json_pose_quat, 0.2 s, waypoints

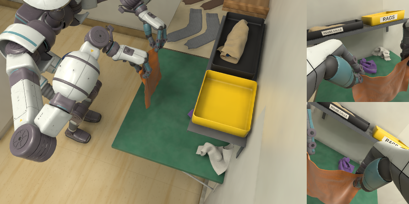R 647 -124 1068, 26 9 -96, 96 3 27, 0, tips 19 48 154, 26 62 154, 5 61 155. L 646 39 1066, 22 -42 -88, -97 3 -25, 0, tips 22 -52 153, 34 -64 155, 5 -60 154. Base. Camera 931 -805 1918, -19 53 -83, 95 32 -1
{"right": {"position": [0.647, -0.124, 1.068], "rotation": [0.065, 0.685, 0.715, 0.125], "gripper": 0.000, "thumb": [0.019, 0.048, 0.154], "index": [0.026, 0.062, 0.154], "middle": [0.005, 0.061, 0.155]}, "left": {"position": [0.646, 0.039, 1.066], "rotation": [0.063, 0.657, -0.714, 0.235], "gripper": 0.000, "thumb": [0.022, -0.052, 0.153], "index": [0.034, -0.064, 0.155], "middle": [0.005, -0.060, 0.154]}, "base": [0.000, 0.000, 0.000]}

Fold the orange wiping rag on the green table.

{"right": {"position": [0.647, -0.126, 1.066], "rotation": [0.070, 0.697, 0.704, 0.121], "thumb": [0.025, 0.077, 0.142], "index": [0.029, 0.044, 0.147], "middle": [0.007, 0.052, 0.150]}, "left": {"position": [0.646, 0.040, 1.066], "rotation": [0.052, 0.663, -0.710, 0.230], "thumb": [0.024, -0.079, 0.141], "index": [0.029, -0.046, 0.147], "middle": [0.007, -0.052, 0.150]}}
